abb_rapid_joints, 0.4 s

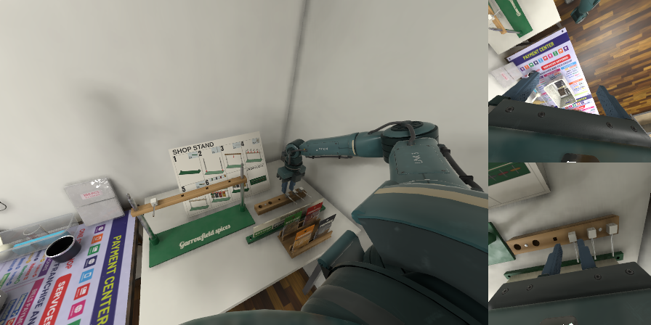R joints 93 74 -121 82 -85 63 17, 421 -509 85, 0 0 -100, -17 -99 0, 30. L joints 164 53 -125 94 -48 115 -99, 337 318 553, 0 0 -100, -68 73 1, 110. Torso joints 439. Base. Head -35 35. Camera 102 -50 604, 67 -46 -58, -57 -82 0
T_ROB_R: MoveAbsJ [93.0,73.7,-120.7,82.0,-84.7,62.6,16.7], vmax, fine, tool0;
T_ROB_R: g_MoveTo 30.0;
T_ROB_L: MoveAbsJ [163.7,53.1,-125.0,94.4,-47.8,115.3,-99.4], vmax, fine, tool0;
T_ROB_L: g_MoveTo 110.0;
Set_torso [439.4];
Set_base [0.0,0.0,0.0];
Set_head [-34.8,35.5];

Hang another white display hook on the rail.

T_ROB_R: MoveAbsJ [91.9,73.5,-120.6,80.0,-84.0,61.7,14.8], vmax, fine, tool0;
Set_head [-34.6,35.4];
